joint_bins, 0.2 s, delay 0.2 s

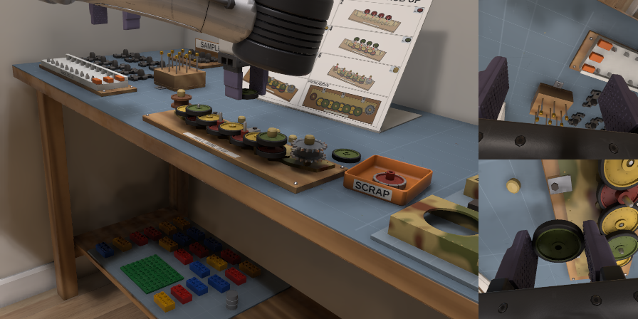R joints 63 61 -67 113 77 -93 -29, 469 -324 90, 1 0 -100, -98 20 -1, 49. L joints 88 21 -84 108 90 -96 87, 449 18 181, 0 0 -100, 0 100 0, 94. Torso joints 352. Base. Camera -296 -889 323, 74 56 -37, 61 -79 4

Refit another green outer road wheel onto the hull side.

122 135 125 139 124 134 134 111 128 128 128 128 128 128 128 255 128 128 128 128
